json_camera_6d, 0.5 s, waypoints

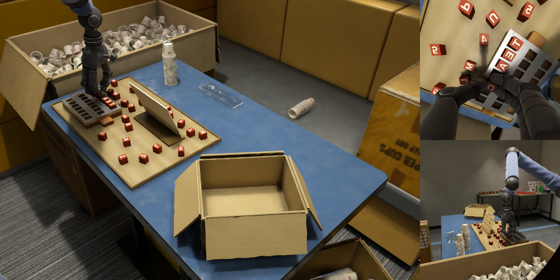R -406 -184 1322, -5 82 57, -39 51 -76, 10, tips 0 -17 176, 15 10 176, -15 20 178. Base. Camera 1492, 0 -78 -62
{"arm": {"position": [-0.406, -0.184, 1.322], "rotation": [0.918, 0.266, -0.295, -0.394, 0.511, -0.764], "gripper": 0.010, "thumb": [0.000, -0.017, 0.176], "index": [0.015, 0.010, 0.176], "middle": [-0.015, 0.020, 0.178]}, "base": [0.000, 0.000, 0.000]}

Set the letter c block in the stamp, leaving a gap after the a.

{"arm": {"position": [-0.406, -0.183, 1.322], "rotation": [0.917, 0.267, -0.295, -0.394, 0.512, -0.763], "gripper": 0.001, "thumb": [0.000, -0.017, 0.177], "index": [0.015, 0.011, 0.176], "middle": [-0.015, 0.019, 0.178]}, "base": [0.000, 0.000, 0.000]}
